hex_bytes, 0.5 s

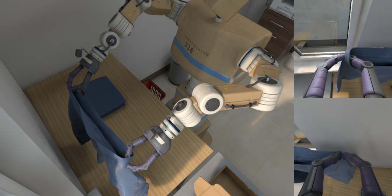R -263 621 500, -59 47 -65, -68 13 72, 0, tips 0 -9 143, 0 7 143. L -26 621 209, -72 47 -52, -60 -5 79, 0, tips 0 11 145, 0 -2 142. Base. Camera 1157, 4 80 60, 100 -4 0

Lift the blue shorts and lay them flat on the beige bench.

75081F85D800800800FFF8008008008008008007477F9865800800800FFF800800800800800800800800800
